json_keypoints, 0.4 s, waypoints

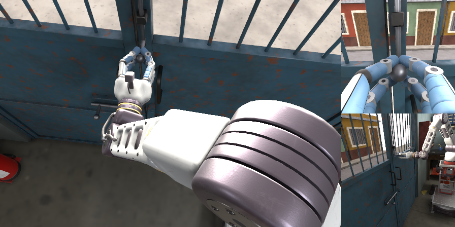R 680 -502 1199, 1 -100 -1, -100 -1 1, 0, tips 19 -6 148, 18 8 147, -18 7 147, -18 -7 147. Camera 572 -89 1725, 1 -43 -90, -99 -11 4
{"arm": {"points": [679.2, -381.6, 1200.3, 690.3, -501.5, 1198.8, 670.3, -501.7, 1199.0], "thumb": [19.0, -5.9, 147.7], "index": [18.4, 8.3, 147.3], "middle": [-18.4, 7.1, 147.0], "ring": [-18.4, -7.2, 146.9]}}

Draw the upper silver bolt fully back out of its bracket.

{"arm": {"points": [678.8, -382.5, 1154.8, 689.7, -502.4, 1153.0, 669.8, -502.6, 1153.2], "thumb": [18.1, 22.7, 130.3], "index": [18.4, -27.2, 123.6], "middle": [-18.4, -27.5, 123.5], "ring": [-18.4, 26.3, 123.4]}}
